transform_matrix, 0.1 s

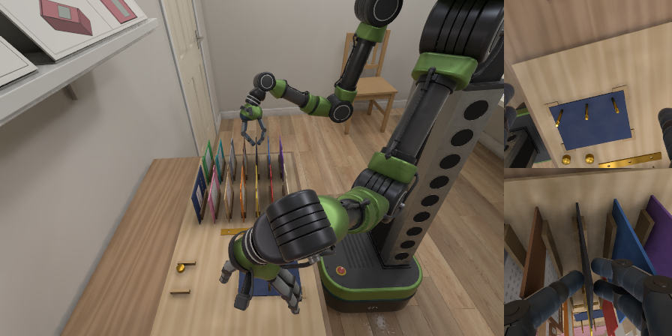R 526 -66 907, -11 53 -84, -99 -5 10, 7, tips 0 -12 145, 12 11 147, -12 11 147. L 527 558 963, 0 -2 -100, 94 -35 0, 126, tips 0 75 145, 12 -74 147, -12 -74 147. Base. Camera 505 800 1452, 4 -79 -62, -100 0 -7
right matrix: -0.014 -0.994 -0.107 0.526 -0.849 -0.045 0.527 -0.066 -0.529 0.098 -0.843 0.907; gripper: 0.007; thumb: 0.000 -0.012 0.145; index: 0.012 0.011 0.147; middle: -0.012 0.011 0.147
left matrix: 0.348 0.937 -0.003 0.527 0.937 -0.348 -0.019 0.558 -0.019 0.004 -1.000 0.963; gripper: 0.126; thumb: 0.000 0.075 0.145; index: 0.012 -0.074 0.147; middle: -0.012 -0.074 0.147
base: 0.000 0.000 0.000

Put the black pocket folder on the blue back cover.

right gripper: 0.000; thumb: 0.000 -0.007 0.145; index: 0.012 0.007 0.147; middle: -0.012 0.007 0.147
